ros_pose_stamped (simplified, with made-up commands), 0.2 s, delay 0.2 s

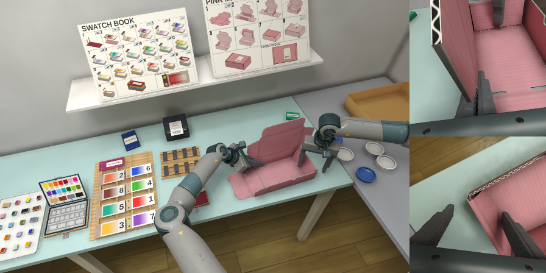R 621 -241 815, 0 0 -100, 60 80 0, 90. L 718 -49 800, 0 -78 -62, -100 0 0, 3. Base. Camera 118 321 1763, 65 -14 -75, -28 -96 -7
right_pose: {position: {x: 0.6207, y: -0.2412, z: 0.8149}, orientation: {x: -0.315, y: -0.949, z: -0.003, w: 0.000}}
right_gripper: {position: 0.0901}
left_pose: {position: {x: 0.7185, y: -0.0485, z: 0.7997}, orientation: {x: 0.636, y: -0.638, z: 0.306, w: 0.308}}
left_gripper: {position: 0.0026}
base: {forward: 0.0000, left: 0.0000, turn_left: 0.000}

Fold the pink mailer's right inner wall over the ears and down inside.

right_pose: {position: {x: 0.6417, y: -0.2388, z: 0.8142}, orientation: {x: -0.146, y: -0.989, z: -0.001, w: -0.002}}
right_gripper: {position: 0.0653}
left_pose: {position: {x: 0.7174, y: -0.0480, z: 0.7947}, orientation: {x: 0.634, y: -0.639, z: 0.306, w: 0.311}}
left_gripper: {position: 0.0000}
base: {forward: 0.0000, left: 0.0001, turn_left: 0.000}
